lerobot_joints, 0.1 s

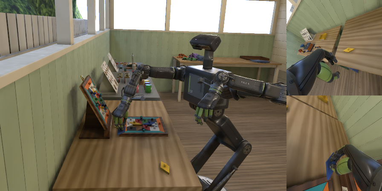R joints 96 13 -108 69 84 -44 29, 614 14 80, -2 -2 -100, 83 55 -3, 5, tips 15 36 124, 24 54 125, 6 58 125, -10 41 57, -22 41 52. L joints 57 102 -36 135 79 -80 58, 348 393 224, 0 -1 -100, -94 -34 0, 31, tips 15 -24 124, 24 -70 125, 6 -70 125, -10 -40 66, -21 -39 59. Torso joints 360. Base. Camera 1117 1304 666, -42 -86 -27, -90 43 3
{"right_j1.pos": 95.6, "right_j2.pos": 13.2, "right_j3.pos": -107.5, "right_j4.pos": 69.0, "right_j5.pos": 84.1, "right_j6.pos": -44.4, "right_j7.pos": 28.9, "right_grip.pos": 5, "right_thumb_x.pos": 14.7, "right_thumb_y.pos": 35.8, "right_thumb_z.pos": 123.9, "right_index_x.pos": 23.9, "right_index_y.pos": 53.8, "right_index_z.pos": 125.3, "right_middle_x.pos": 6.0, "right_middle_y.pos": 58.1, "right_middle_z.pos": 124.9, "right_ring_x.pos": -10.2, "right_ring_y.pos": 41.2, "right_ring_z.pos": 57.3, "right_little_x.pos": -21.5, "right_little_y.pos": 40.8, "right_little_z.pos": 51.8, "left_j1.pos": 56.9, "left_j2.pos": 101.7, "left_j3.pos": -35.7, "left_j4.pos": 134.9, "left_j5.pos": 78.8, "left_j6.pos": -80.1, "left_j7.pos": 58.2, "left_grip.pos": 32, "left_thumb_x.pos": 14.9, "left_thumb_y.pos": -24.3, "left_thumb_z.pos": 124.0, "left_index_x.pos": 24.0, "left_index_y.pos": -69.7, "left_index_z.pos": 125.3, "left_middle_x.pos": 5.9, "left_middle_y.pos": -69.9, "left_middle_z.pos": 125.3, "left_ring_x.pos": -9.7, "left_ring_y.pos": -40.2, "left_ring_z.pos": 66.1, "left_little_x.pos": -21.0, "left_little_y.pos": -38.8, "left_little_z.pos": 59.5, "t1.pos": 359.7, "forward.pos": 0.0, "left.pos": 0.0, "turn_left.pos": 0.0}

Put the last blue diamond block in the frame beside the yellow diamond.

{"right_j1.pos": 101.0, "right_j2.pos": 19.4, "right_j3.pos": -111.8, "right_j4.pos": 85.0, "right_j5.pos": 75.0, "right_j6.pos": -51.1, "right_j7.pos": 53.7, "right_grip.pos": 0, "right_thumb_x.pos": 15.7, "right_thumb_y.pos": 45.0, "right_thumb_z.pos": 121.0, "right_index_x.pos": 22.7, "right_index_y.pos": 49.4, "right_index_z.pos": 123.7, "right_middle_x.pos": 5.9, "right_middle_y.pos": 53.6, "right_middle_z.pos": 123.1, "right_ring_x.pos": -10.2, "right_ring_y.pos": 41.7, "right_ring_z.pos": 56.5, "right_little_x.pos": -21.5, "right_little_y.pos": 41.7, "right_little_z.pos": 51.1, "left_j1.pos": 56.9, "left_j2.pos": 101.7, "left_j3.pos": -35.8, "left_j4.pos": 134.9, "left_j5.pos": 78.7, "left_j6.pos": -80.1, "left_j7.pos": 58.2, "left_grip.pos": 32, "left_thumb_x.pos": 15.0, "left_thumb_y.pos": -24.0, "left_thumb_z.pos": 124.0, "left_index_x.pos": 24.0, "left_index_y.pos": -69.7, "left_index_z.pos": 125.2, "left_middle_x.pos": 5.9, "left_middle_y.pos": -70.0, "left_middle_z.pos": 125.3, "left_ring_x.pos": -9.8, "left_ring_y.pos": -40.3, "left_ring_z.pos": 65.9, "left_little_x.pos": -20.8, "left_little_y.pos": -38.8, "left_little_z.pos": 58.6, "t1.pos": 359.6, "forward.pos": 0.0, "left.pos": -0.1, "turn_left.pos": 0.0}
